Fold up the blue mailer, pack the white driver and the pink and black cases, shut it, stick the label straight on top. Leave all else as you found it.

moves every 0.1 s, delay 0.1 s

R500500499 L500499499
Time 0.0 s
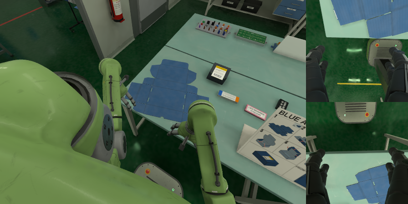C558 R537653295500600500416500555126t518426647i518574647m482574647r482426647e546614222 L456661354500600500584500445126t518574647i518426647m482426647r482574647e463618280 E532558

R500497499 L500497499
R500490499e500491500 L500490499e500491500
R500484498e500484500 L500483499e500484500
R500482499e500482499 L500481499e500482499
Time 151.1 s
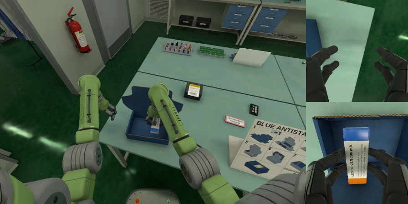C551 R505667346497600501402497518039t518473646i518528646m482527646r482472646e536614274 L431664357500600500402500517080t518548646i518452647m482452646r482548646e444614282 E500552

R502514499
R502530499
R502538499
R502536500
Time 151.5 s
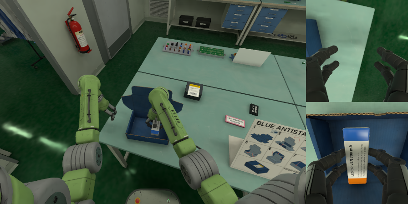C551 R506675346497600501402497518039t518473646i518528646m482527646r482472646e536617274 L431664357500600500402500517080t518548646i518452647m482452646r482548646e444614282 E500552

R502530500
R501522499
R501513499e500510500 Le500499501
R501508498t500513496i500481495m500480494r500520494
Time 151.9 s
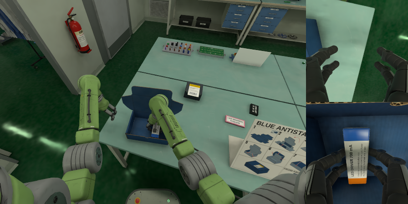C551 R506687346497600500402497518039t518473646i518528646m482527646r482472646e536622274 L431664357500600500402500517080t518548646i518452647m482452646r482548646e444613282 E500552

Rt500505499i500493499m500493499r500507499
R500500499t500499500i500501500m500501500r500499500
Rt500499500i500501500m500501500r500499500
Rt500498500i500501500m500501500r500498500
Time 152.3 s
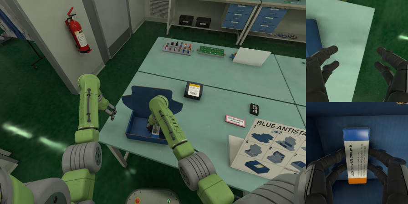C551 R506688346497600501402497518043t518471647i518529647m482529647r482471647e536623274 L431663357500600500402500517080t518548646i518452647m482452646r482548646e444612282 E500552

Rt500498500i500502500m500502500r500498500
Rt500495500i500505500m500505500r500495500
Rt500494500i500506500m500506500r500494500
hold
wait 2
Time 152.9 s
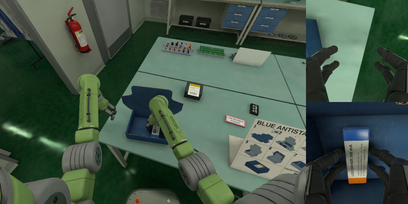C551 R506688346497600501402497518055t518464647i518535647m482535647r482465647e536623274 L431663357500600500402500517080t518548646i518452647m482452646r482548646e444612282 E500552

Rm500501500
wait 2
R501497499e500497501 L500497499e500500501
R501491499e500492501 L500490499e500494501
R501482499e500487501 L501482499e500487501
R501482499e499485502 L501481499e500484501
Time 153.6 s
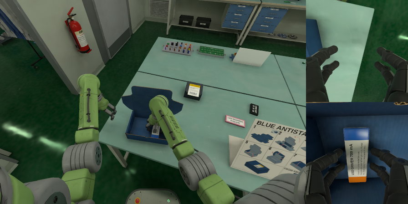C551 R506687346497600501402497518056t518464647i518536647m482536647r482464647e536623274 L431663357500600500402500517080t518548646i518452647m482452646r482548646e444613282 E500552

R501485499e500485501 L501485498e500486501
R501486499e500486501 L501486499e500486501
R500485499e500486501 L501485499e500486501
R500486499e500486501 L501485499e500486501
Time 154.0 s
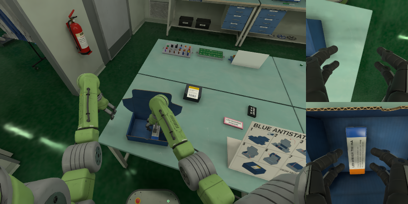C551 R506686346497600501402497518056t518464647i518536647m482536647r482464647e536623274 L431662357500600500402500517080t518548646i518452647m482452646r482548646e444612282 E500552

R501486499e500486501 L500486499e500487501
R501487499e500486501 L500487499e500487501
R501491499e500488501 L501491499e500489500
Re500493501 Le501494500
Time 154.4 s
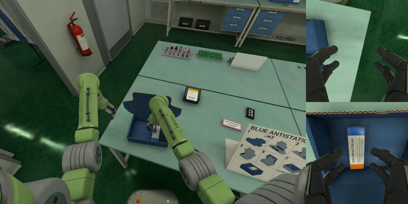C551 R506687346497600501402497518056t518464647i518536647m482536647r482464647e536622274 L431662357500600500402500517080t518548646i518452647m482452646r482548646e444612282 E500552

hold
R500500499
hold
R500498499t500499500i500502500m500502500r500499500 L501499498500501500500
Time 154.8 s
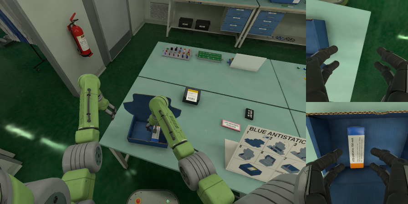C551 R506688346497600501402497518056t518464647i518536647m482536647r482464647e536623274 L431663357500600500402500517080t518548646i518452647m482452646r482548646e444613282 E500552

R502488498500500499500t500493500i500507500m500507500r500493500 L511500494500505500500
R504476498499500498500t500491500i500510500m500510500r500490500 L524502490500510500500
R521474494m500508500 L540505484500517500500
R543480490499500499500t500496500 L552507479500522500500
